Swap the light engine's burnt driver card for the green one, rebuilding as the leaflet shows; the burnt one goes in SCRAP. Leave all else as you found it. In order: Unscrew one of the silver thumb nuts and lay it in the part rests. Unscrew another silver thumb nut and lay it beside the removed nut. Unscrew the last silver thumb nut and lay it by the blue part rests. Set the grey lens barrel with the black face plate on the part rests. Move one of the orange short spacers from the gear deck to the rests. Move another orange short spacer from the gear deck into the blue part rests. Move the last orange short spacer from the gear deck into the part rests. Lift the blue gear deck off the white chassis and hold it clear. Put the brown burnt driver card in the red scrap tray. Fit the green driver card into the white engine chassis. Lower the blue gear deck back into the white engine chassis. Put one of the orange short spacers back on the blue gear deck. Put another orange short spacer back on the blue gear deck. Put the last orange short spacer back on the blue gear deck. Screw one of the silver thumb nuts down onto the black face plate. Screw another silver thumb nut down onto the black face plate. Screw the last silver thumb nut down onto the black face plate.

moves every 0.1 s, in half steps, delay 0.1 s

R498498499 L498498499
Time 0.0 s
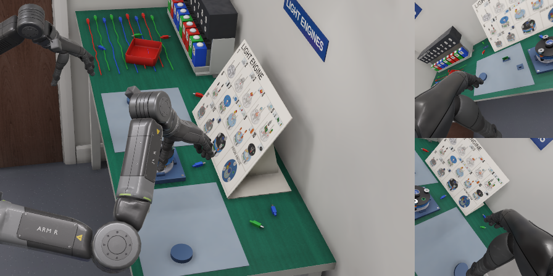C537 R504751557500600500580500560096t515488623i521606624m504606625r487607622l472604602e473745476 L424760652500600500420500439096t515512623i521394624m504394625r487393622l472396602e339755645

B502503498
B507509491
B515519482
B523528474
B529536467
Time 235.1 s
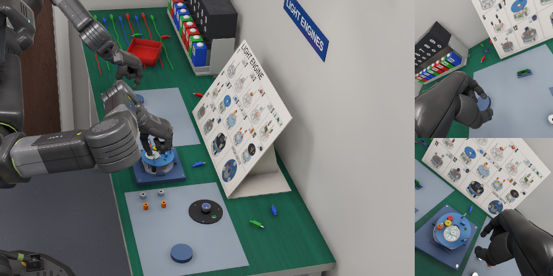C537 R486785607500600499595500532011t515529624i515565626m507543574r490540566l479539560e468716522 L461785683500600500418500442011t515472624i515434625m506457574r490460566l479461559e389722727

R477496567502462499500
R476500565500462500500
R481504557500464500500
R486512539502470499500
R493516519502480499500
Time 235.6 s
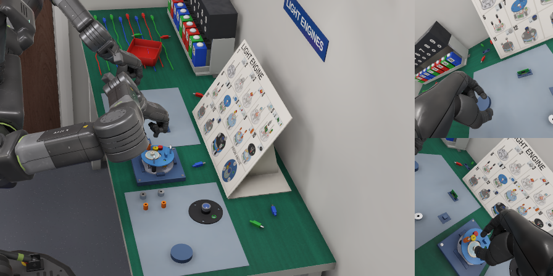C537 R481786624500600499579501562011t515529624i515565626m507543574r490540566l479539560e471717532 L461785683500600500418500442011t515472624i515434625m506457574r490460566l479461559e389722727

R497512503502490499500
hold
hold
hold
R499506498
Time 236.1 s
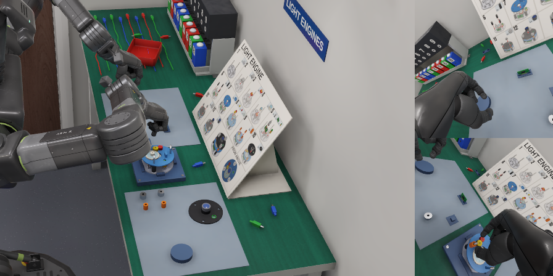C537 R480788626500600500573500569011t515529624i515565626m507543574r490540566l479539560e472720533 L461785683500600500418500442011t515472624i515434625m506457574r490460566l479461559e389722727

R501516498
R499528498e505508509
R499532498e505510511
R498532499e507516510
R498528499
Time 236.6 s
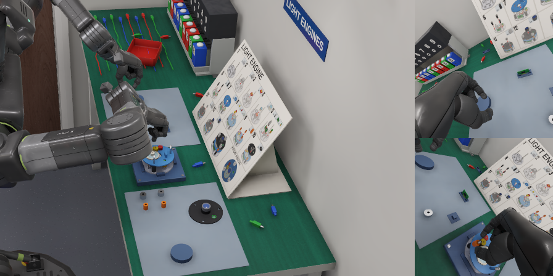C537 R481794626500600500573500569011t515529624i515565626m507543574r490540566l479539560e473721534 L461785683500600500418500442011t515472624i515434625m506457574r490460566l479461559e389722727

R499516498
hold
hold
hold
Rt500505500i500493500
hold
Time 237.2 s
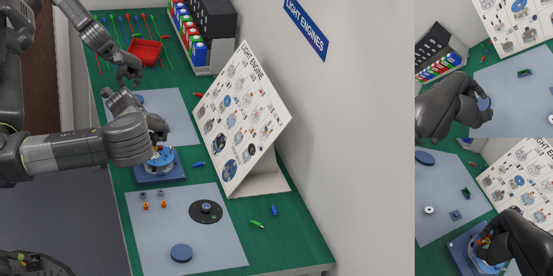C537 R481797627500600500573500569010t515529624i515565626m507543574r490540566l479539560e474724535 L461785683500600500418500442011t515472624i515434625m506457574r490460566l479461559e389722727

Rt500505500i501493500
Rt500505500i501493500
Rt500503500
Rt500504499i501494498m500500499r500500499l500500499
Rt501508497i502490496m500500497r500500497l500500497
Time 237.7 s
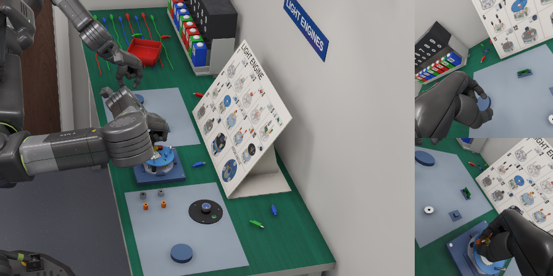C537 R481797627500600500573500569002t515533625i516557627m507543574r490540566l479539560e474724535 L461785683500600500418500442011t515472624i515434625m506457574r490460566l479461559e389722727

Rt501510497l501500497
R498490499t501512497i501489497m500500497r500500497
R498474499i501489497m500500497r500500497l501501497
R499460498m500500497
R499454498t501510497i502488496m500500497r500500497l500500498
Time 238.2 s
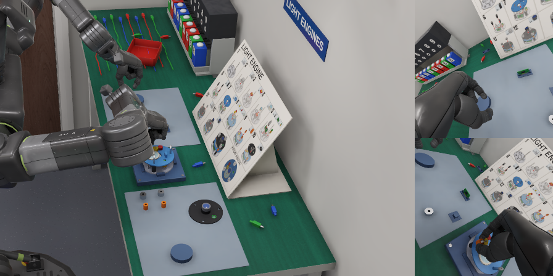C537 R481795627500600500573500569000t515535625i516557627m507543570r490540562l479539556e474723534 L461785683500600500418500442011t515472624i515434625m506457574r490460566l479461559e389722727

R505454488500504500500m500500497r500500497l500500498
R517460470500510500500
R536470449500516500500t502511497i502489496m500500497r500501497l500501498e484486457
R549486430500520500500e484496442
R556496418500522500500e484508434
